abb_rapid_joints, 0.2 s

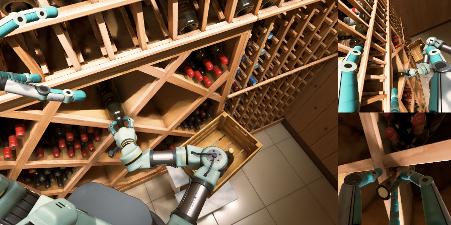R joints 83 15 -95 128 41 -83 105, 472 136 747, 64 64 -42, 30 30 91, 41, tips 0 -39 147, 21 12 147, -20 11 147. L joints 170 19 -84 67 161 -121 164, 293 49 1328, 76 -32 -57, -47 -87 -14, 142, tips 0 82 147, 71 -41 147, -71 -41 147. Torso joints 369. Camera 109 -243 1613, 48 20 -85, 36 -93 -1
T_ROB_R: MoveAbsJ [83.3,15.0,-94.6,127.8,40.9,-82.9,105.2], vmax, fine, tool0;
T_ROB_R: g_MoveTo 41.2;
T_ROB_R: Set_thumb [0.0,-39.4,146.9];
T_ROB_R: Set_index [20.5,11.5,146.8];
T_ROB_R: Set_middle [-20.0,11.2,146.7];
T_ROB_L: MoveAbsJ [169.9,19.0,-83.5,66.6,161.3,-121.1,164.2], vmax, fine, tool0;
T_ROB_L: g_MoveTo 142.1;
T_ROB_L: Set_thumb [0.0,82.0,146.6];
T_ROB_L: Set_index [71.1,-41.0,146.5];
T_ROB_L: Set_middle [-71.1,-41.0,146.5];
Set_torso [369.2];

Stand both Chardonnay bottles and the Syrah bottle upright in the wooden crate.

T_ROB_R: MoveAbsJ [77.1,15.9,-94.9,127.9,26.3,-81.6,105.5], vmax, fine, tool0;
T_ROB_R: g_MoveTo 46.1;
T_ROB_R: Set_thumb [0.0,-36.0,146.4];
T_ROB_R: Set_index [25.5,14.5,146.3];
T_ROB_R: Set_middle [-25.0,14.2,146.2];
